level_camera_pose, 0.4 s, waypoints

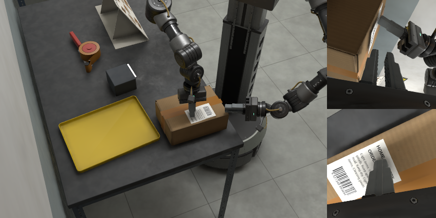R 96 1278 1043, 3 97 -24, -99 0 -15, 0. L 246 1258 1053, -98 11 15, -12 -99 -4, 12. Base. Camera 1397, -1 77 64, 100 2 0
R524820511503597476401500485000 L561814513402511515488401496012 B500500500

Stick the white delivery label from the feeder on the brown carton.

R533819514504597476401500485000 L571803511402511515489401496012
